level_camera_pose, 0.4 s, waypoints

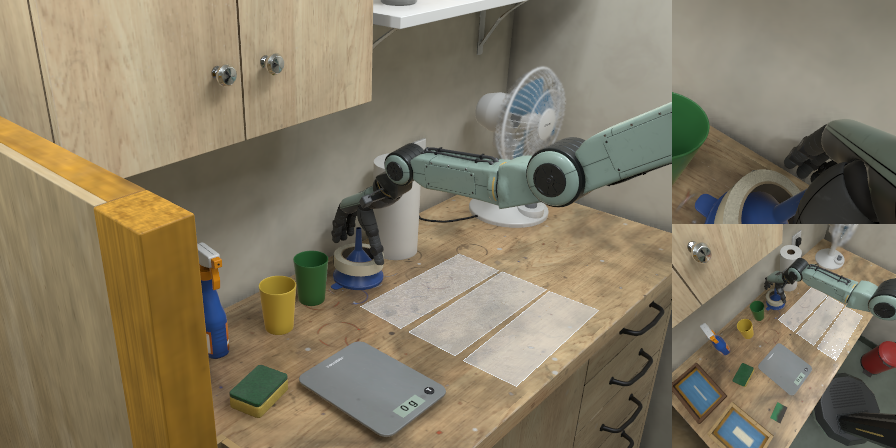R 46 763 1439, 0 100 0, -62 0 78, 115, tips 19 -13 147, 28 125 149, 5 125 150, -16 126 145. Camera 842, 0 44 90, 100 0 0
R512691610500600500438500578115t500500500i500500500m500500500r500500500

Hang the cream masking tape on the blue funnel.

R514674607500600500438500578115
